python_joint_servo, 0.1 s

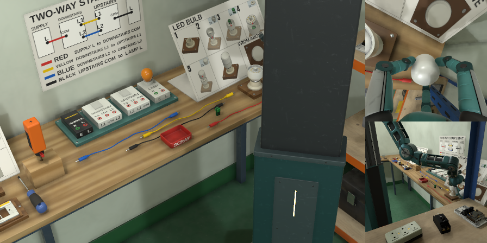R joints -5 20 64 35 -83 35, 562 123 82, 52 15 -84, 64 -72 27, 50, tips 0 -34 152, 26 15 151, -31 18 152. Torso joints 829. Base. Camera -1312 -44 1240, 76 23 -61, 25 -97 -6
arm.servo_j([-0.093, 0.354, 1.117, 0.618, -1.448, 0.617])
arm.gripper.move(0.050)
arm.move_thumb(0.000, -0.034, 0.152)
arm.move_index(0.026, 0.015, 0.151)
arm.move_middle(-0.031, 0.018, 0.152)
torso.move(0.829)
base.move(0.000, 0.000, 0.000)

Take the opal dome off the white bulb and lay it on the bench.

arm.servo_j([-0.080, 0.411, 0.894, 0.640, -1.299, 0.539])
arm.gripper.move(0.035)
arm.move_thumb(0.000, -0.008, 0.141)
arm.move_index(0.000, 0.001, 0.137)
arm.move_middle(0.001, -0.003, 0.135)
